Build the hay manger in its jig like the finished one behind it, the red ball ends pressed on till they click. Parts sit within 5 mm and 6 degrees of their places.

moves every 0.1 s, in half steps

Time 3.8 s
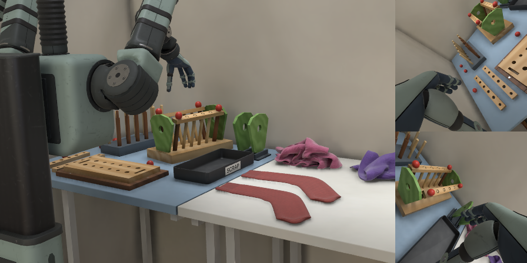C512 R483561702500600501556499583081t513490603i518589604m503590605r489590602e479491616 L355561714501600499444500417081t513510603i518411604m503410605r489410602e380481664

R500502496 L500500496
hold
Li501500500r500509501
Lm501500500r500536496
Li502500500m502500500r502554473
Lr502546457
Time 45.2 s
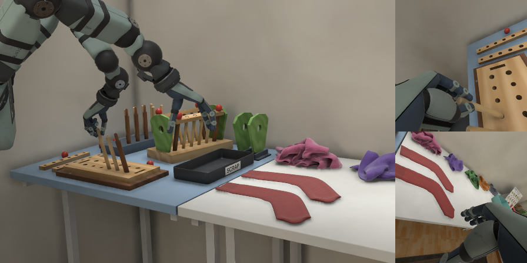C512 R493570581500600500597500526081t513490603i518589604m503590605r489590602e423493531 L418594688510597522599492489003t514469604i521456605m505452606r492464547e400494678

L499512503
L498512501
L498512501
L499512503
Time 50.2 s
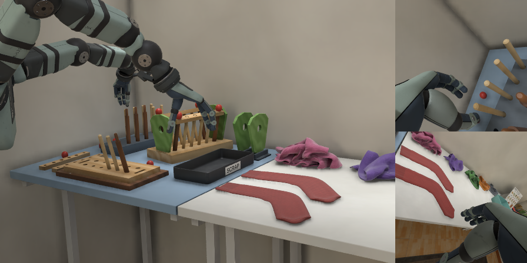C512 R493570581500600500597500526081t513490603i518589604m503590605r489590602e423493530 L425589800500600499548500412038t513486604i520436605m506436605r492467555e399533714

hold
L498504497t500498500i500501500m500502500
L498518494t500495500i500505500m500505500
L498534494t500495500
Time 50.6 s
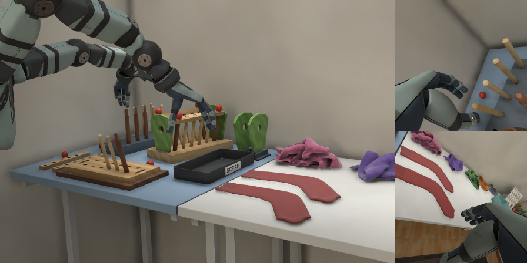C512 R493570581500600500597500526081t513490603i518589604m503590605r489590602e423493531 L425591800500600499548499412035t513484604i520437605m505437605r492467555e399534714

L498542494t500495500i500504500m500505500
L498542497t500496500i500504500m500505500
L498524497t500496500i500504500m500505500
L498508497t500496500i500504500m500505500
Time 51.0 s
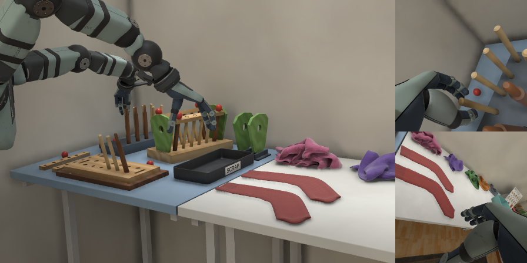C512 R493570581500600500597500526081t513490603i518589604m503590605r489590602e423493531 L425599800500600499548499412024t513479604i520443605m505444605r492467555e399538715

Lt500496500i500504500m500505500
Lt500496500i500504500m500505500
Lt500496500i500504500m500505500
Lt500496500i500505500m500505500
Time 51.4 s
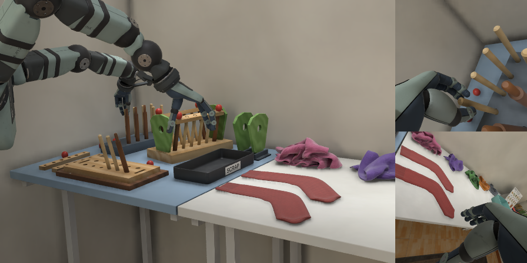C512 R493570581500600500597500526081t513490603i518589604m503590605r489590602e423493530 L425599800500600499548499412014t513475604i520447605m505449605r492467555e399538715

Lt500496500i500505500m500505500
Lt500496500i500505500m500505500
Lt500495500i500505500m500505500
Lt500499500i500501500m500501500
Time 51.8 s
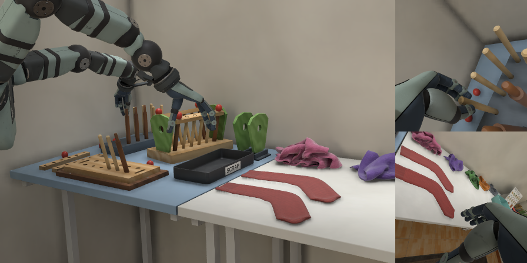C512 R493570581500600500597500526081t513490603i518589604m503590605r489590602e423493531 L425599800500600499548499412007t513472605i520452606m506454606r492467555e399538715

Lt500495498i499502499m500502499r500500499
Lt500493497i499502498m499502498r500500498
Lt500491497i499505498m499504498
Li499505499r500500497
